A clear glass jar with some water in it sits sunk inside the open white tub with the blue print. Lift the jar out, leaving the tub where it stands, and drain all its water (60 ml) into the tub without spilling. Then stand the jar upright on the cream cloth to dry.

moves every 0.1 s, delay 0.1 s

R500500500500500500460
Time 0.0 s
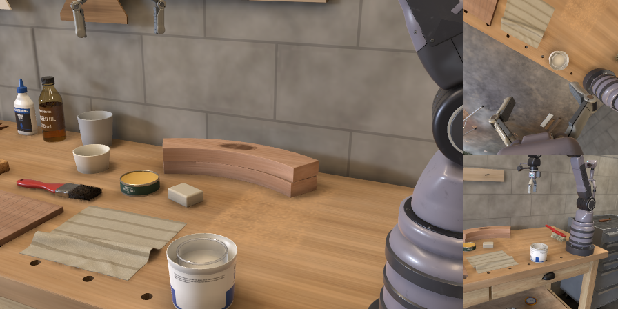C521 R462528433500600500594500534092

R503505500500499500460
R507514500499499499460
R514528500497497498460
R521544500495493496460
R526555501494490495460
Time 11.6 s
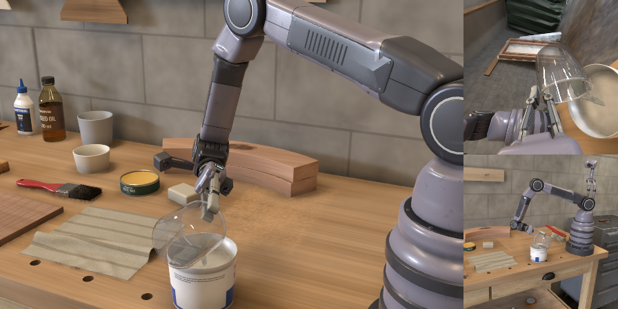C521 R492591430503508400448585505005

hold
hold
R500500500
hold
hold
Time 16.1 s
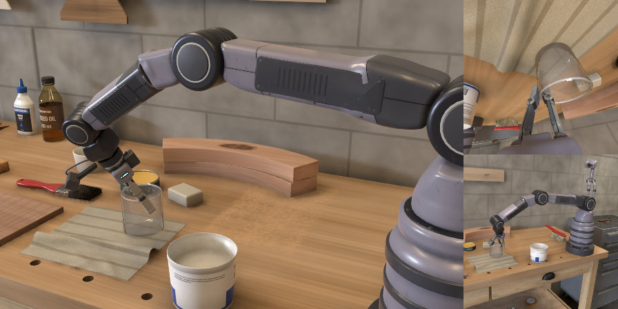C521 R459613481545586522456500590005

hold
hold
hold
hold
R500500500500500500516
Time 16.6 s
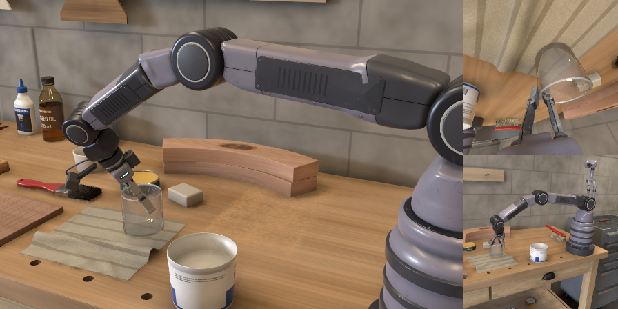C521 R459613481545586522456500590005

hold
hold
hold
hold
R499497499
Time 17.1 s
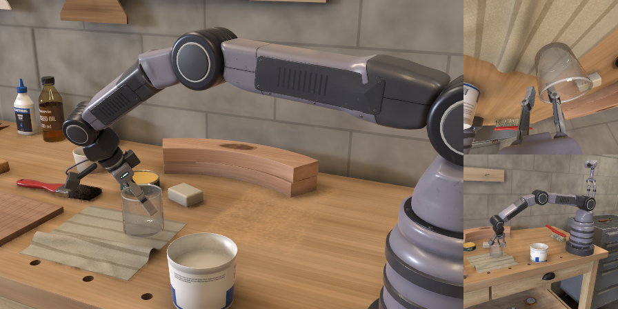C521 R459613481545587522456500590022

R498491499500500500504
R496483498
R494475497500500500540
R492466495500500500540
R490459495500500500540
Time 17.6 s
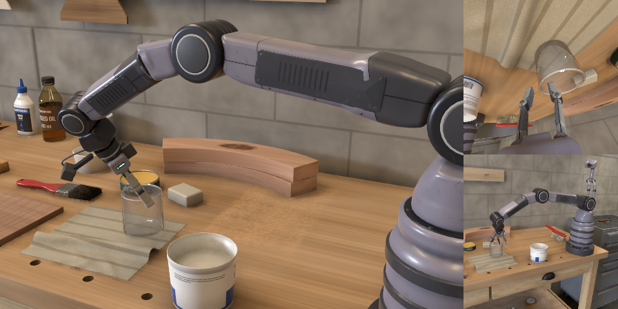C521 R458607480545586522456500590031

R490459495500500500540
R491463495500500500540
R493471496500500500537
R496481498
R498490499
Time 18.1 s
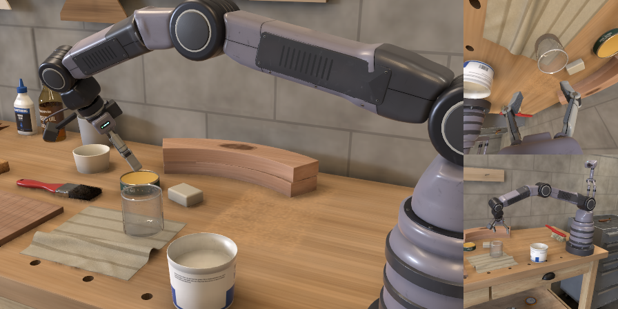C521 R453588478545587522456500590073

hold
hold
hold
hold
hold
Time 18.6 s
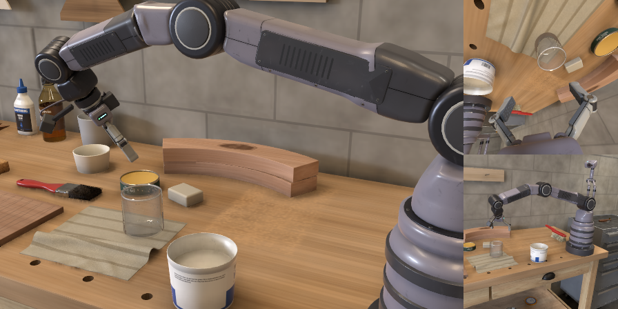C521 R453585477545587522456500590092

hold
hold
hold
hold
hold
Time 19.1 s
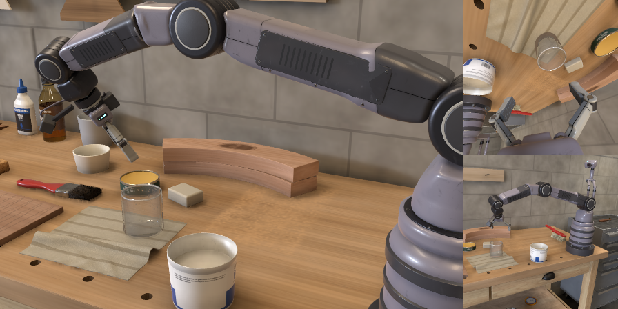C521 R453585477545587522456500590092

hold
hold
hold
hold
hold
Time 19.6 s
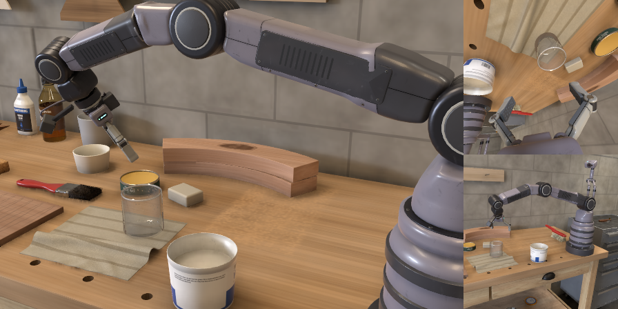C521 R453585477545587522456500590092

done
